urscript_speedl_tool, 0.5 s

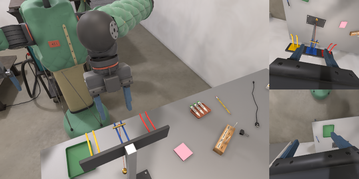R -508 450 429, 0 100 0, 86 0 50, 110. L -51 360 278, 15 94 -31, 91 0 41, 66. Camera 1752, 0 71 71, 100 0 0

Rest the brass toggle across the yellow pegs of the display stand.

speedl(in_tool([0.001, 0.000, 0.000, 0.00, 0.00, 0.00]), a=5) # right
rq_move(0) # right
speedl(in_tool([0.004, -0.002, 0.024, 0.00, 0.00, 0.00]), a=5) # left
rq_move(102) # left
